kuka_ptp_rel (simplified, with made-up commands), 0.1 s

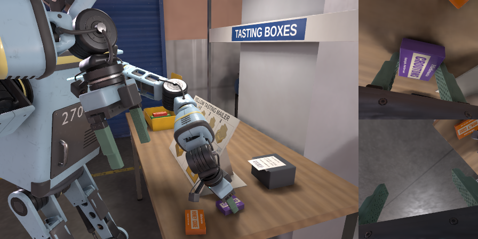R joints 143 60 -110 123 98 -83 62, 426 -271 1137, 26 0 -96, 1 100 0, 98. L joints 93 -4 -112 57 61 -75 115, 580 31 820, 36 31 -88, -66 75 -1, 53. Torso joints 479. Base. Camera 640 -636 1326, -29 90 -31, 95 30 -4

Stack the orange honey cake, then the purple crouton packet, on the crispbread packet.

R: PTP_REL {A1 -0.21, A2 -0.11, A3 0.02, A4 -0.05, A5 -0.08, A6 0.22, A7 -0.41}
L: PTP_REL {A1 0.14, A2 0.10, A3 0.08, A4 0.20, A5 0.04, A6 -0.13, A7 0.00}
L: GRIP(45.3)
